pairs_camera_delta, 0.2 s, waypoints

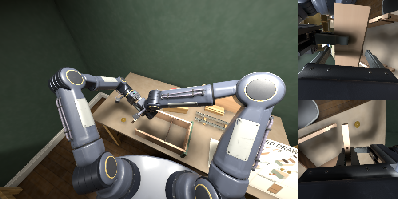R -44 82 664, -32 36 88, -70 -72 4, 12. L -33 60 694, 70 72 -4, -32 36 87, 99. Base. Camera 1582, 0 -63 -78

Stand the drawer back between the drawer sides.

R: position x=+0 y=+0 z=+0 rotation rx=+0.2 ry=+0.0 rz=+0.0 grip=-11 | L: position x=-11 y=-11 z=+1 | base forward=+0 left=+0 turn_left=+0.0
